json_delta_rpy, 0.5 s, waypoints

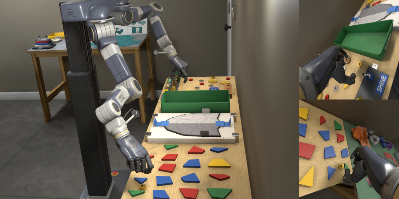R 299 -718 73, 0 0 -100, 81 -58 0, 24, tips 16 20 106, 17 74 108, 6 44 74, -10 40 66, -22 39 60. L 388 122 107, 1 -5 -100, -78 63 -4, 41, tips 15 -8 117, 14 -85 118, 7 -43 74, -9 -40 66, -21 -39 60. Base. Camera 537 -1763 775, -16 91 -38, 99 14 -8

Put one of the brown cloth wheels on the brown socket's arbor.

{"right": {"position": {"x": 0.2, "y": -0.5, "z": -0.4}, "thumb": {"thumb_x": 0.1, "thumb_y": -0.5, "thumb_z": 0.9}, "index": {"index_x": 0.0, "index_y": 0.1, "index_z": 0.1}, "middle": {"middle_x": 0.0, "middle_y": 0.0, "middle_z": 0.1}, "little": {"little_x": 0.2, "little_y": 0.0, "little_z": 0.1}}, "left": {"position": {"x": 107.7, "y": -16.8, "z": -70.1}, "rotation": {"roll": -0.7, "pitch": 3.7, "yaw": -6.7}, "thumb": {"thumb_x": -0.1, "thumb_y": 0.0, "thumb_z": -0.1}, "middle": {"middle_x": 0.0, "middle_y": 0.0, "middle_z": 0.1}, "ring": {"ring_x": 0.0, "ring_y": 0.0, "ring_z": 0.2}, "little": {"little_x": 0.6, "little_y": -0.1, "little_z": -0.5}}}
